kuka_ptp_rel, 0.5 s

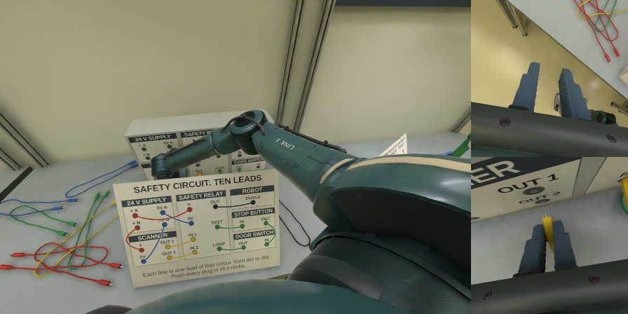R joints 82 15 -116 64 62 -59 94, 623 -143 47, 43 -21 -88, -45 -89 0, 11. L joints 131 101 -95 128 93 -99 28, 337 418 374, 44 0 -90, 0 -100 0, 25. Torso joints 500. Base. Head -37 40. Camera 98 -51 587, 61 -46 -64, -60 -80 0

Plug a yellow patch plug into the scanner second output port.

R: PTP_REL {A1 -0.73, A2 -0.65, A3 0.74, A4 -3.76, A5 1.11, A6 1.03, A7 -3.17}
R: GRIP(0.0)
L: PTP_REL {A1 -0.03, A2 -0.10, A3 -0.04, A4 -0.04, A5 -0.02, A6 0.04, A7 0.05}
